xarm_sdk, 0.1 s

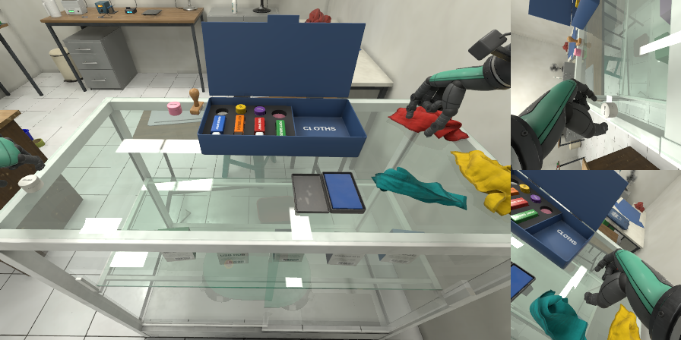R 515 -354 133, -2 14 -99, 99 13 0, 33, tips 15 14 125, 15 80 125, 7 43 74, -10 40 66, -21 39 59. L 439 510 49, 37 35 -86, -70 71 -1, 34, tips 15 -13 125, 15 -81 125, 6 -44 74, -10 -41 66, -21 -39 60. Base. Head 0 44. Camera 94 0 414, 70 0 -71, 0 -100 0
right.set_servo_cartesian([514.8, -353.8, 133.3, -179.7, -8.0, 97.4])
right.set_gripper_position(288)
right.move_thumb(14.6, 14.0, 124.5)
right.move_index(14.6, 79.6, 125.3)
right.move_middle(6.6, 43.3, 74.4)
right.move_ring(-9.6, 40.0, 65.9)
right.move_little(-21.0, 39.0, 59.4)
left.set_servo_cartesian([439.2, 510.3, 49.1, -179.3, 30.4, -135.1])
left.set_gripper_position(302)
left.move_thumb(15.2, -12.9, 124.7)
left.move_index(15.0, -80.5, 125.5)
left.move_middle(6.1, -43.6, 74.1)
left.move_ring(-9.8, -40.6, 65.9)
left.move_little(-21.5, -38.6, 59.7)
base.move(0.0, 0.0, 0.0)
head.move(-0.1, 44.0)

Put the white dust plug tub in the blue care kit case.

right.set_servo_cartesian([515.1, -354.0, 133.1, -179.7, -8.0, 97.3])
right.move_thumb(14.7, 13.9, 124.5)
right.move_index(14.6, 79.7, 125.2)
right.move_middle(6.6, 43.3, 74.5)
right.move_ring(-9.7, 40.0, 66.0)
right.move_little(-20.4, 39.1, 58.9)
left.set_servo_cartesian([439.4, 510.4, 46.7, -179.3, 30.3, -135.1])
left.move_thumb(15.5, -12.3, 124.6)
left.move_index(15.0, -81.3, 125.5)
left.move_middle(6.1, -43.6, 74.2)
left.move_little(-21.3, -38.6, 59.8)
base.move(-0.2, 0.1, 0.0)
